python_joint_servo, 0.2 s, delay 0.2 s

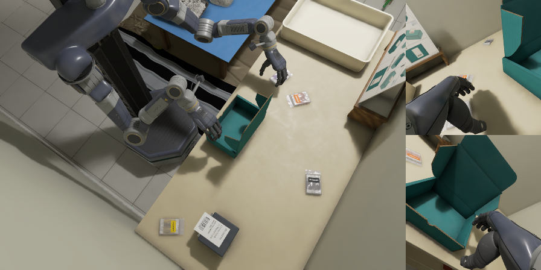R joints 5 37 -43 106 -6 -103 34, 505 -76 118, 10 -11 -99, 99 -2 10, 76, tips 15 1 124, 21 92 126, 4 92 125, -13 93 122, -27 92 108. L joints 42 41 -26 76 47 -79 -14, 586 294 60, 0 -29 -96, -99 16 -4, 75, tips 15 -2 125, 21 -92 125, 4 -92 125, -12 -92 122, -27 -93 108. Torso joints 533. Base. Camera 795 -418 1194, -26 26 -93, 83 56 -7
right.servo_j([0.081, 0.654, -0.742, 1.847, -0.108, -1.804, 0.598])
right.gripper.move(0.076)
right.move_thumb(0.015, 0.001, 0.124)
right.move_index(0.021, 0.092, 0.126)
right.move_middle(0.004, 0.092, 0.125)
right.move_ring(-0.013, 0.093, 0.122)
right.move_little(-0.027, 0.092, 0.108)
left.servo_j([0.726, 0.710, -0.462, 1.319, 0.812, -1.386, -0.251])
left.gripper.move(0.075)
left.move_thumb(0.015, -0.002, 0.125)
left.move_index(0.021, -0.092, 0.125)
left.move_middle(0.004, -0.092, 0.125)
left.move_ring(-0.012, -0.092, 0.122)
left.move_little(-0.027, -0.093, 0.108)
torso.move(0.533)
base.move(0.000, 0.000, 0.000)

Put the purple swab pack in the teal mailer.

right.servo_j([0.298, 0.512, -0.731, 1.911, -0.269, -1.715, 0.523])
right.move_index(0.021, 0.093, 0.126)
right.move_little(-0.028, 0.094, 0.107)
left.servo_j([0.720, 0.858, -0.516, 1.174, 0.728, -1.352, -0.437])
left.move_ring(-0.012, -0.093, 0.122)
left.move_little(-0.028, -0.095, 0.107)
